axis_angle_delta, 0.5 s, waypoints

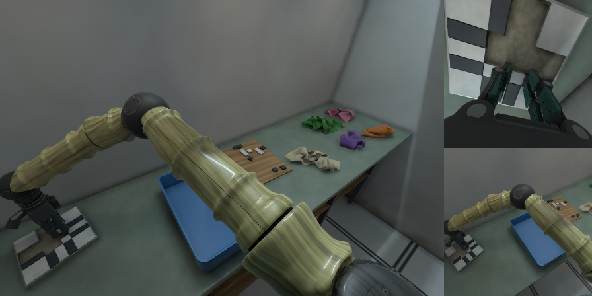R 797 230 43, 1 0 -100, 97 26 1, 36. Base. Camera 122 -50 707, 66 -46 -60, -57 -82 0

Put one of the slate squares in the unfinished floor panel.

position: -0.2 -2.5 4.8
